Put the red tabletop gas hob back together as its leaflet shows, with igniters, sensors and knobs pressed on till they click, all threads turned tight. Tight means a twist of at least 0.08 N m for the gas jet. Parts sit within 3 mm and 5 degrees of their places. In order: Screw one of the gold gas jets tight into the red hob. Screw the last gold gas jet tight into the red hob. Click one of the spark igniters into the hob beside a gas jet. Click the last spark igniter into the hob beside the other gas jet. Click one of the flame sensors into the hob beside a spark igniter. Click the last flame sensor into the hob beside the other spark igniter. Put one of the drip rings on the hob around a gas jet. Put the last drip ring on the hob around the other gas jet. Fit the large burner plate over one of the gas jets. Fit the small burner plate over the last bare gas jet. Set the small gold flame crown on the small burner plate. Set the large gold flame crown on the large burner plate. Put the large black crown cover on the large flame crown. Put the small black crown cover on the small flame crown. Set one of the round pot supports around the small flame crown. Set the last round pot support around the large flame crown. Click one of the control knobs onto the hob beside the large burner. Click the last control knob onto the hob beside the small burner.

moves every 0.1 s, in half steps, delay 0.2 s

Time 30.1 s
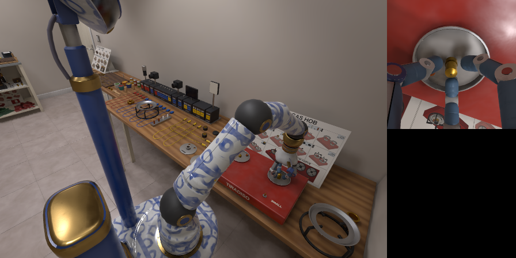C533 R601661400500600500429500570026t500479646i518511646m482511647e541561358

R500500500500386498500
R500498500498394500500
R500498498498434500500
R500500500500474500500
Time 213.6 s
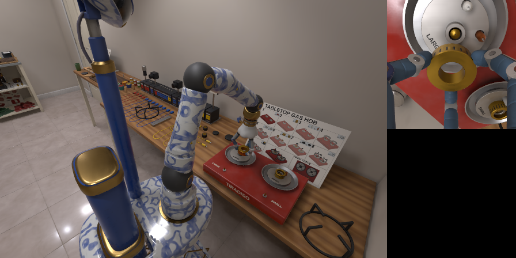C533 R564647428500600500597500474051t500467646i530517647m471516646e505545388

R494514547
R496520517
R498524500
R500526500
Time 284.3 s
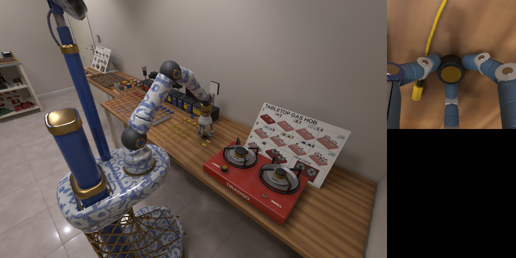C533 R521677501500600500579500561032t500476647i520512647m480512647e476561459

Rt500513495i484491492m513492492
hold
Rm512493495
Ri486492494
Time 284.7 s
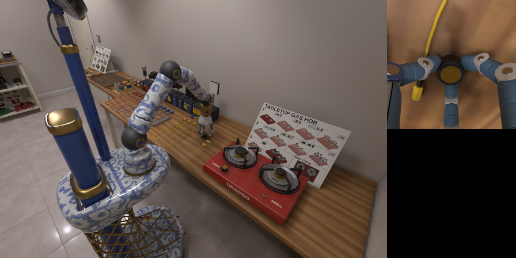C533 R521677501500600500579500561027t500478646i518511646m481510646e476561459

Rm512494495
hold
hold
R500480498
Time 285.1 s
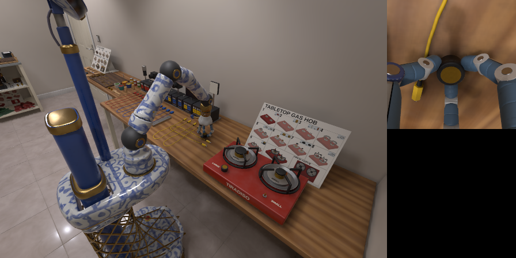C533 R521677501500600500579500561027t500478646i518511647m481511646e476561459

R500458498
R501434494
R504418487
R512404472t500511496i485491493m514493494
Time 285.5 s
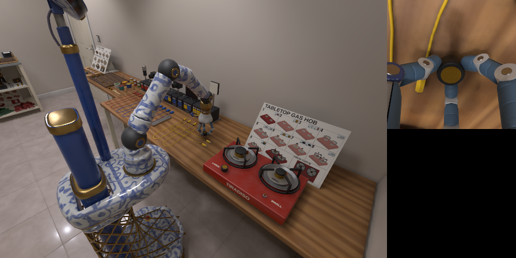C533 R520672501500600500579500561027t500478646i518511647m481511646e474559457

R520396455t500513495i483490491m516492493
R531402431t500514494i481489490m517491491
R540418410t500515494i480488489m518490491
R548440394
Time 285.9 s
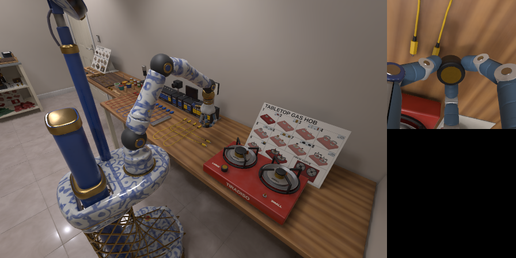C533 R524651494500600500579500561027t500479646i518511647m481511646e468552449

R551460386
R552478382
R554488379
R556494379
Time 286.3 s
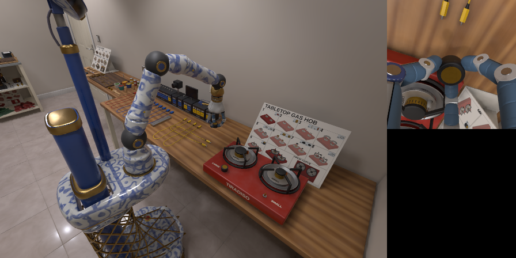C533 R534640472500600500579500561027t500479646i518511647m481511646e466547438

R556498379
R554500379
R554500379
R554500379
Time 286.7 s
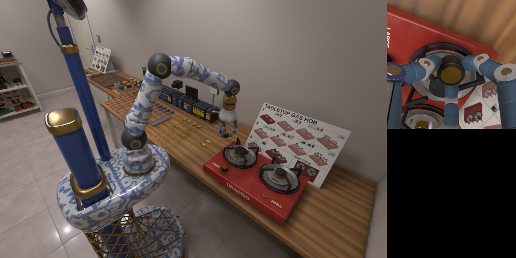C533 R544639450499600501579500561027t500479646i518511647m481511646e470548432

R554500379498500498500
R554500379
R552500380
R554504379
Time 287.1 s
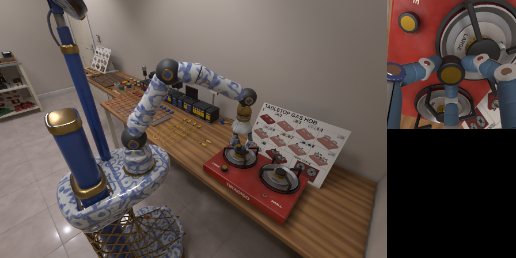C533 R557639421499600500579500561027t500479646i518511647m481511646e478551425

R554506379
R552512382
R551520386
R545530399t499514493i480489489m518491491
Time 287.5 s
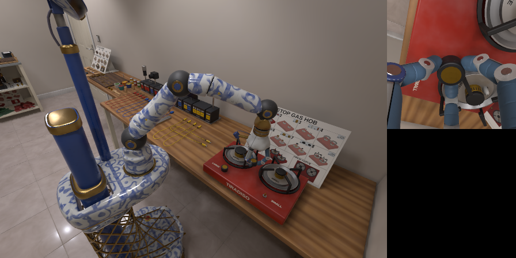C533 R568640396499600501579500561027t500479646i518511647m481511646e489559416

R537538418
R525540448
R515538474
R507526491t499512495i483490491m515493493
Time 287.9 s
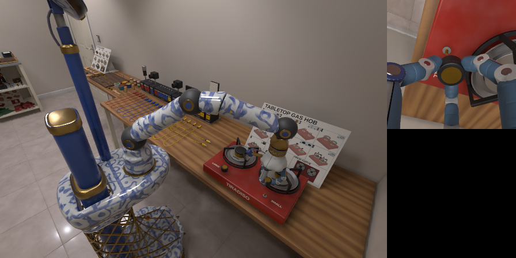C533 R577647376499600501579500561027t500479646i518512647m481511646e500572405

R504514497t499510496i485492492m512495495
hold
Rt499510496m513494495
Rt499510496
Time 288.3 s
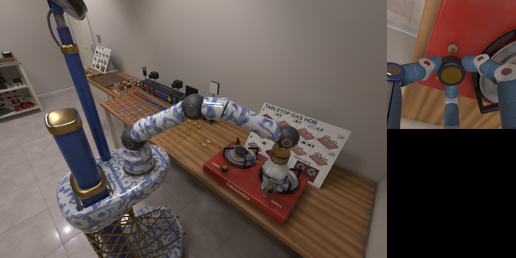C533 R578652374500600500579500561027t500479646i518512647m481511646e503576403

hold
R498502500
R494518503506500501500
R491534505510500501500
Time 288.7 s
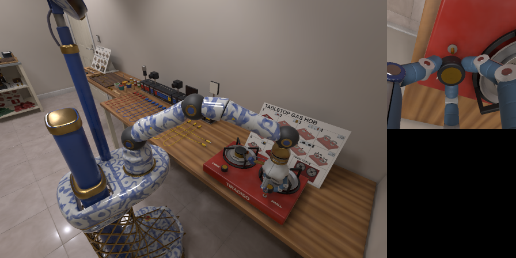C533 R578652374500600500579500561027t500479646i517512646m480512646e503576403

R494534503508500501500t499510496i485490492m515494494
R496524503
R500518502t499511495m516494493
R500518500t499511495i484490491
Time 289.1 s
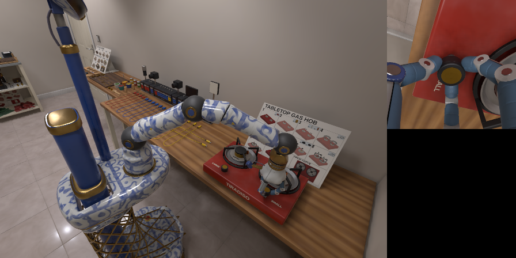C533 R577658375499600505579497561027t500479646i517512646m481511646e503577401

R500518500t499512495i483490491m517493493
R500516500t499512495
R500516500t499512495i482490490
R500516500t499512495m517492492
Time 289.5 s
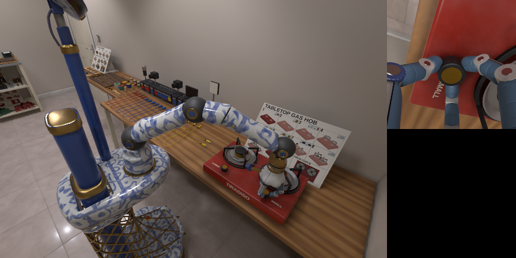C533 R577661375499600506579497561027t500479646i518512646m481512646e504578401

R500520500t499513494i480488489m518491491
R500522500t499513494
R500522500t499513494m517492492
Ri481487490m517489491
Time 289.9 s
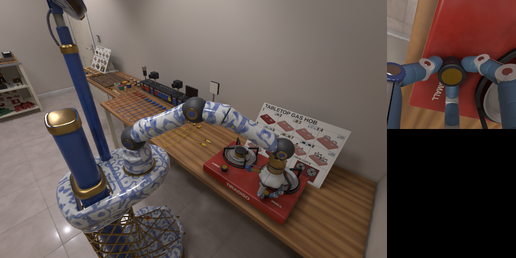C533 R577662375500600505579497561026t500480645i518512646m481512646e504578401

R500506500
R500492500
R498492500
hold
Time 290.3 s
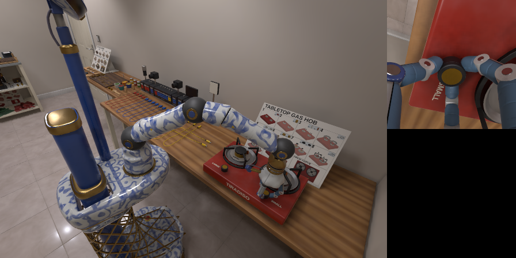C533 R577662375500600505579497561026t500480645i518511646m481512646e504578401

hold
R498496500t500510496i486491493m514492493
R498498500t500504499i495497498m505497498
Rt500499500i501500500m499500500
Rt500499500i501500500m499501500
Rt500498500i501500500m499501500
Rt500498500i502501500m499501500
Rt500494500i507503500m496502500
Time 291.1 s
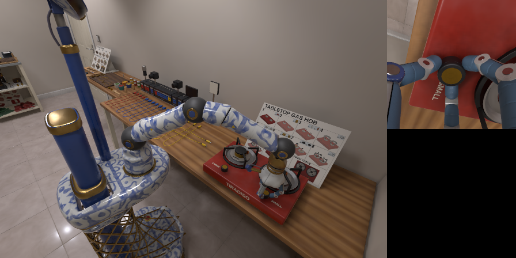C533 R577662375499600506579497561031t500478646i519512647m478513647e504578401

Rm495502499
Rt500495501m496502500
Rt500499501i501500500m499500500
R500492500t500494500i505502499m496502500
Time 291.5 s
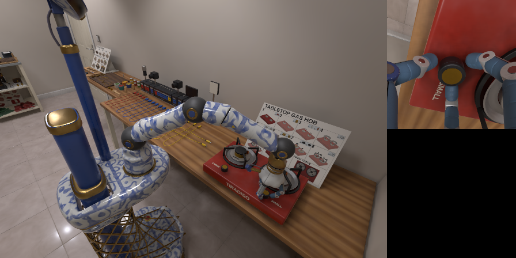C533 R577662375499600505579497561040t500473646i524514647m476515646e504578401

R500480500t500489500i509505500m492505500
R500460500t500485500i513507500m488507500
R500440500
R490422503
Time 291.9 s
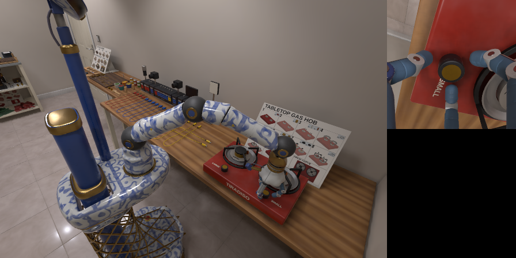C533 R577659375499600505579497561056t500464647i531518647m469518646e503577401

R473412508
R448414515
R424428523e432422534
R415446526m499500500
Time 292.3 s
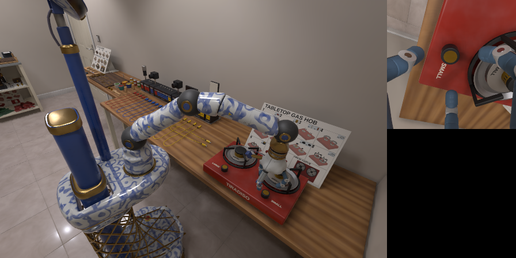C533 R573643376500600505579497561072t500456647i538522647m462522646e499571402

R419464525
R444480518
R475492508
hold
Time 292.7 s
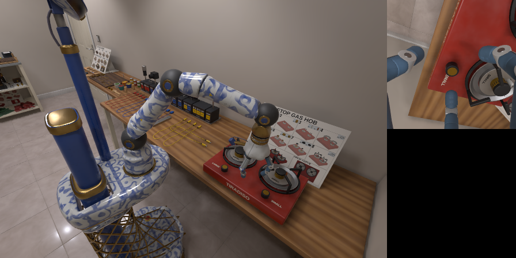C533 R557632381500600505579496561073t500456647i539522647m461522646e484556409

R500502500
hold
hold
hold
